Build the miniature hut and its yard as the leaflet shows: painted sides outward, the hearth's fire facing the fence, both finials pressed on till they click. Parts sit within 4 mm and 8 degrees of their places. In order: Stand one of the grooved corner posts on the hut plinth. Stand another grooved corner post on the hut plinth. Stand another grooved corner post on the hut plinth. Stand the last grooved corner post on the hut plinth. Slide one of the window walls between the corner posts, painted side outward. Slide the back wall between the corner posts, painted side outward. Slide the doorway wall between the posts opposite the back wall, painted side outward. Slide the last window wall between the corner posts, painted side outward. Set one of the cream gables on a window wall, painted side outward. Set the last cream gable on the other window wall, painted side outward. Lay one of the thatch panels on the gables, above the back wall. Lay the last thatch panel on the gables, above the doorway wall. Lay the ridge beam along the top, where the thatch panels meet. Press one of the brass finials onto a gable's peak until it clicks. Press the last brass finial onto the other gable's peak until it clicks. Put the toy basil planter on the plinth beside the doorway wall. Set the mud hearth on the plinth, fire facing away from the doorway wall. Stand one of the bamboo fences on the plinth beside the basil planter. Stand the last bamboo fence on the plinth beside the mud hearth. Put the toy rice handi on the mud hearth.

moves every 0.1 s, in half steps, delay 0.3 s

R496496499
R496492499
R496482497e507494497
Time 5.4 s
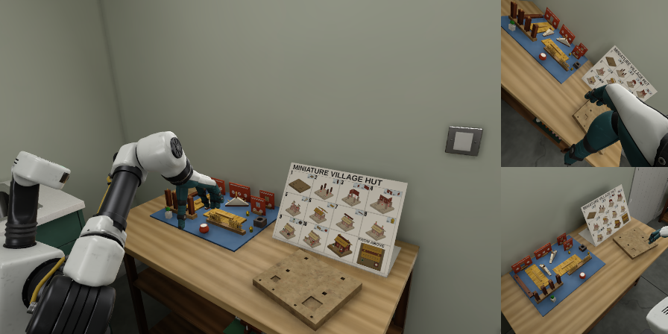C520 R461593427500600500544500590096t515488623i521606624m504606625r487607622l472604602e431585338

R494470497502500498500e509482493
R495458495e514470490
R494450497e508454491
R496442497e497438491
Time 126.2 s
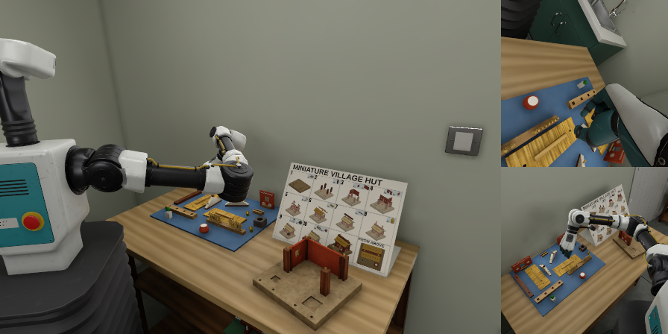C520 R451625547500599516400499509009t515530624i515563626m507544574r490540566l478539559e480584461

B508507503
hold
hold
hold
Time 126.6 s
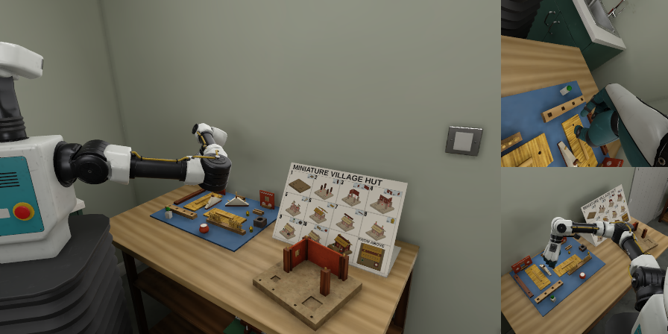C520 R433625561500599515400499505009t515530624i515563626m507544574r490540566l478539559e467583476

hold
hold
hold
hold
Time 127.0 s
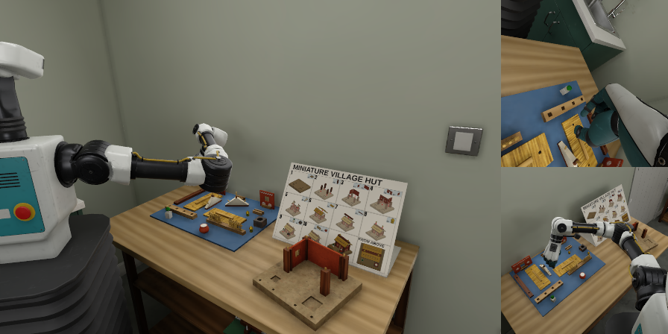C520 R435625560499599516400498505009t515530624i515563626m507544574r490540566l478539559e466584477

hold
hold
hold
R500496510500512502500
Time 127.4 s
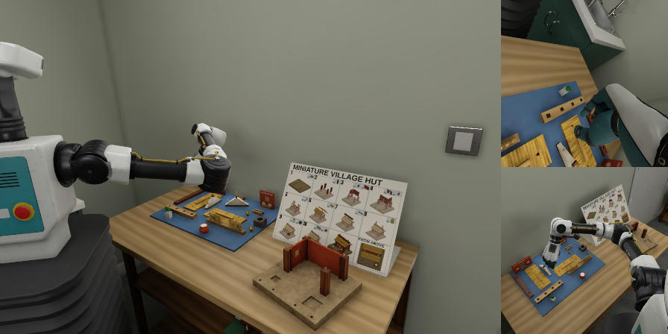C520 R434625561499599516400499505009t515530624i515563626m507544574r490540566l478539559e466585477

R504494525497526506500
R508494546494546509500
R509496563494562513500
R512498571493572515500
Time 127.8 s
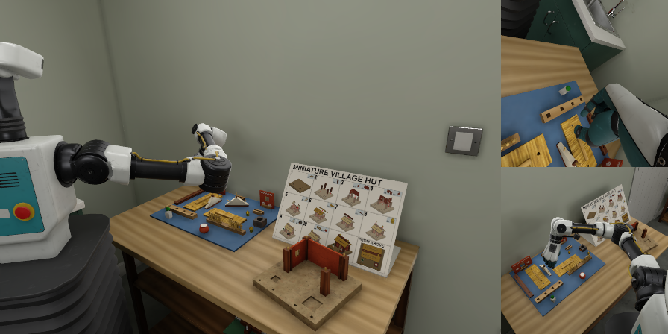C520 R434625561499599516400498507009t515530624i515563626m507544574r490540566l478539559e466585477

R513500575493576515500
R515500576493576515500
R515502576493578515500
R515502576493578515500
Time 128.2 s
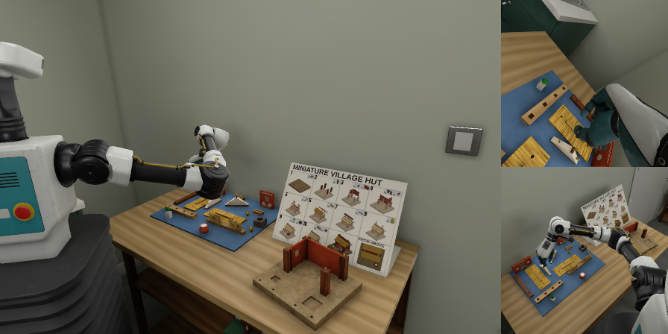C520 R436625572496599512411491545009t515530624i515563626m507544574r490540566l478539559e462592480

R515504576493578515500
R515506576493578515500
R514508573491578515500
R516510574491578515500
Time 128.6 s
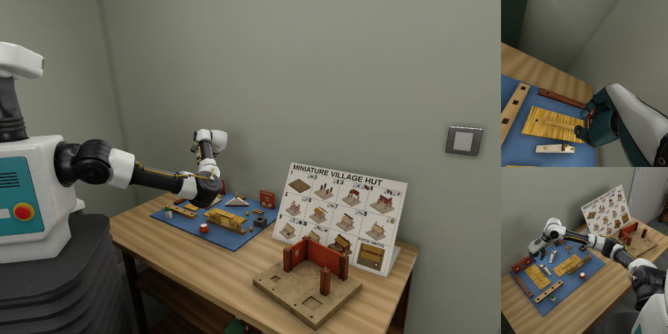C520 R439626588490599509447487584009t515530624i515563626m507544574r490540566l478539559e454603488

R515512576493578515500
R516518574494578513500
R514522569492576513500
R510528559492566511500
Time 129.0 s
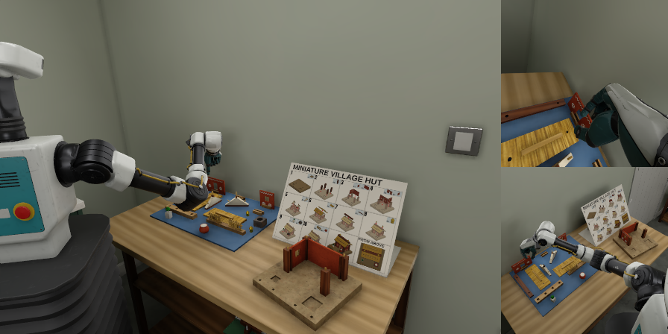C520 R443628603483598510498490599009t515530624i515563626m507544574r490540566l478539559e438612501

R508532546495552507500
R503532527497532504500
R502528511500516500500
R502518500
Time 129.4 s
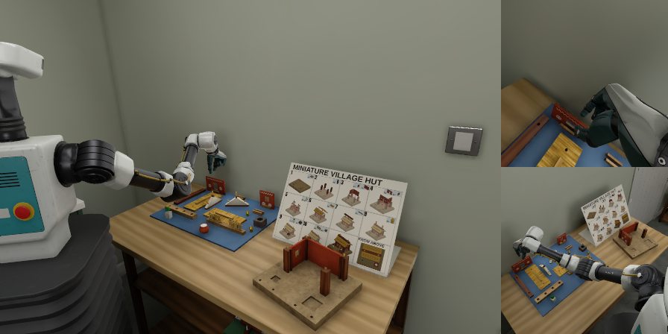C520 R446633617479597513547498588009t515530624i515563626m507544574r490540566l478539559e422610515

hold
hold
R496496497
hold
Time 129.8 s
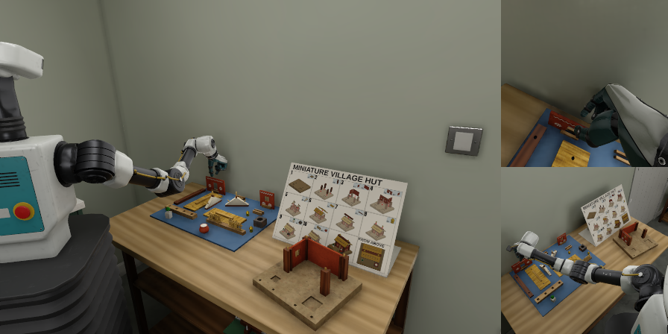C520 R446639622479597515560500580009t515530624i515563626m507544574r490540566l478539559e417608519

R498504498
R499522496
R499534496
R499534496
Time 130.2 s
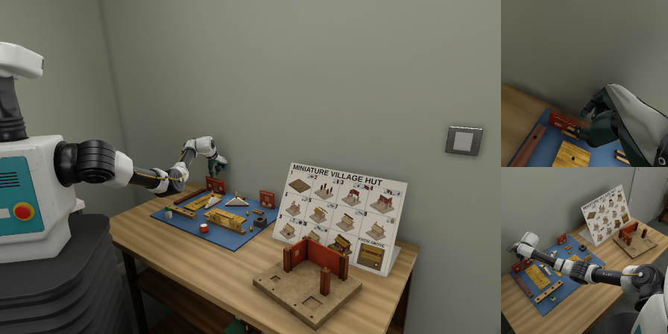C520 R446639622479597515560500580009t515530624i515563626m507544574r490540566l478539559e417608519

R499522496
R499510496
hold
hold
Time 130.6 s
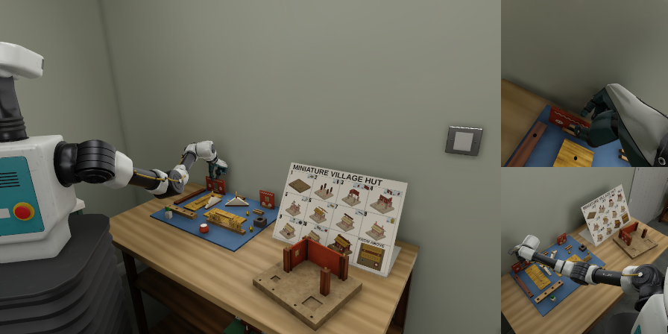C520 R446645622479597515560500580009t515530624i515563626m507544574r490540566l478539559e416609518

hold
hold
hold
R499494496
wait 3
Rt500505500i501494500
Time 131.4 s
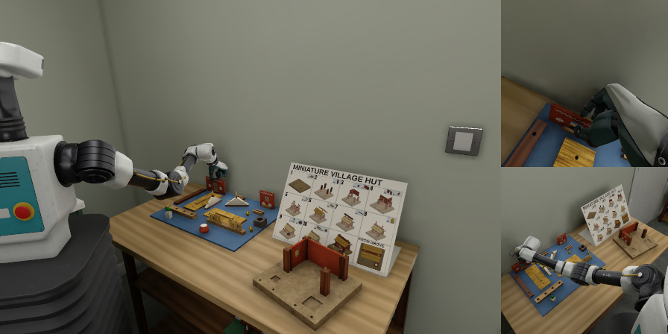C520 R446647621479597515560500580009t515530624i515563626m507544574r490540566l478539559e416610518

hold
Rt500505500i501494500
Rt500505500i501494500
Rt500504500i501495500
Rt500505500i501494500
Rt500502499i500497499
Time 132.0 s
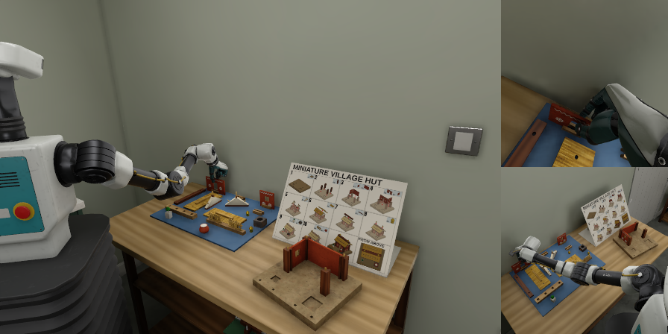C520 R447647621479597515560500580001t515534624i516558626m507544574r490540566l478539559e416610518

Rt501506497i501493497m500500498r500500498l501500499
Rt501507497i501492497m500500497r500500497l501500497
Rt501509497i501492497m500500497
Rm500500497r500500497
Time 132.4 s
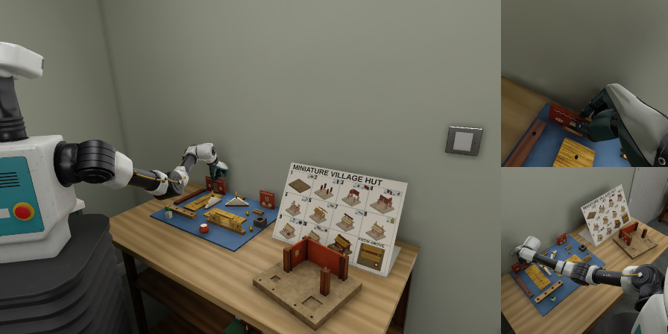C520 R447647621479597515560500580000t515537625i517555626m507544574r490540566l478539559e416610518

Rm500500497r500500497l500500498
Rt500508498m500500497l500501498
R498492498m500500497r500500497l500501498
R498478498
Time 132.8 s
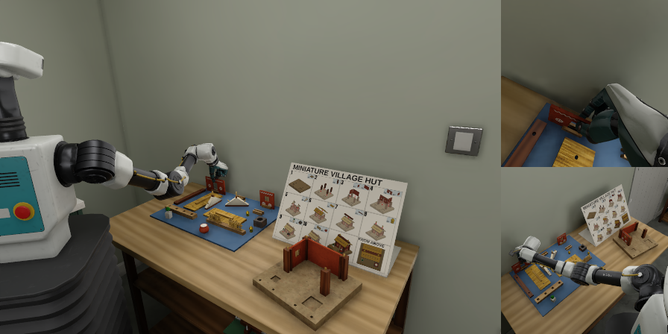C520 R447647621479597515560500580000t515537624i516554626m507544570r490540562l479539556e416610518

R497462495t501508498m500500497r500501498l500501498
R495440491500496500500
R491424482500490500500
R483412467500476500500m500501499r499501499
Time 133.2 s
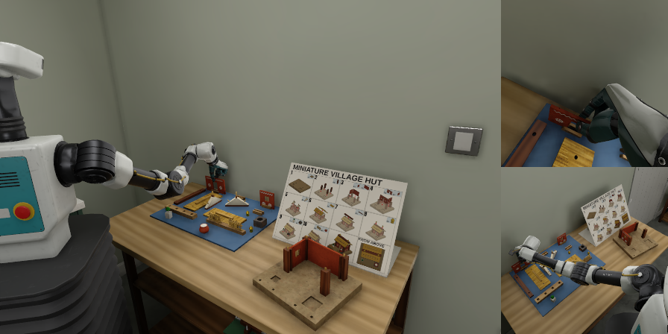C520 R447645621479597515560500580000t515537624i516554626m507544567r490540559l479540554e416610518

R474412449500462502500
R470420438500452502500
R469430434500448502500
R470444438498450500500
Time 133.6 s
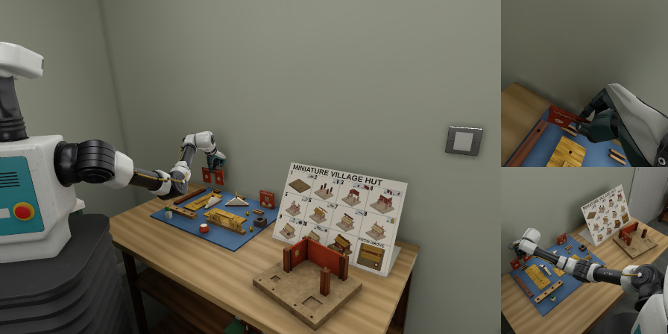C520 R444630617478597513551500586000t515537624i516554626m507544565r490541558l478541553e420609516

R473456447498458502500
R478472462498468502500
R484484473500480502500
R490492486500490502500
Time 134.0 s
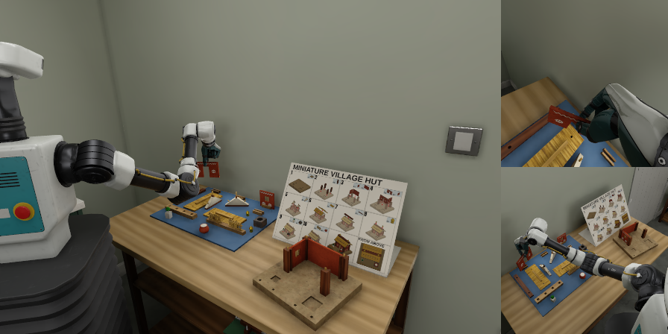C520 R439618605475597505520500598000t515537624i516554626m507545565r490541558l478541553e431609509

hold
R498496498
hold
hold
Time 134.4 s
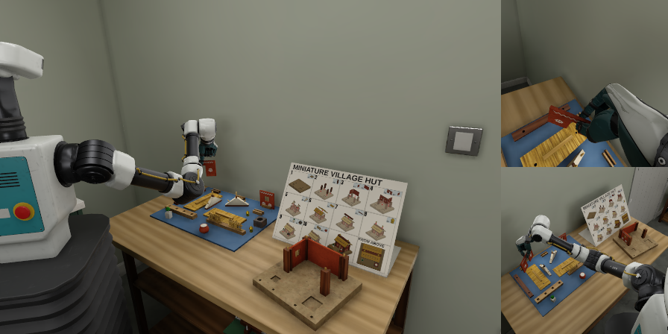C520 R436616600474597502508500600000t515537624i516554626m507545565r490541558l478541553e437608506

hold
hold
B498499494
B493497484
B488494472
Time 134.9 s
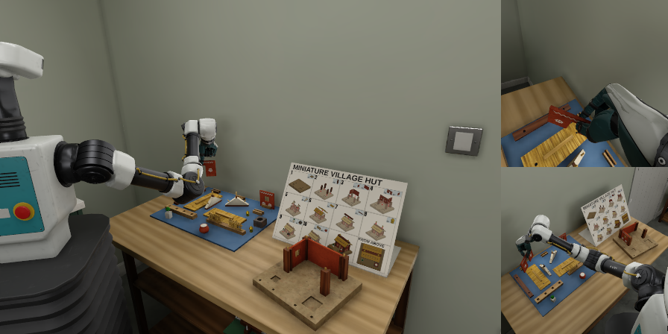C520 R436616600474596502508501600000t515537624i516554626m507545565r490541558l478541553e437608506

B484492461
B479490450
R499496496 B475488442
B472487434
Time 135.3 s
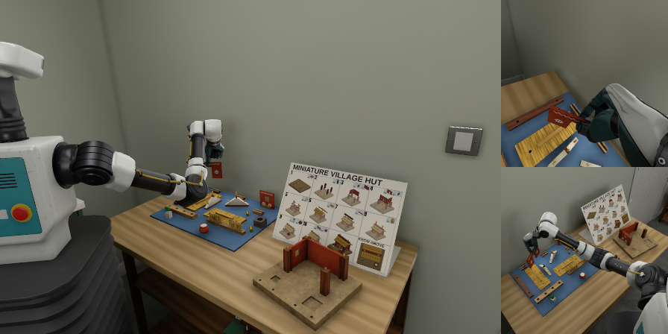C520 R447616592474596503514501599000t515537624i516554626m507545565r490541558l478541553e441608499

B471487429
B468486424
B467485421
B467485421
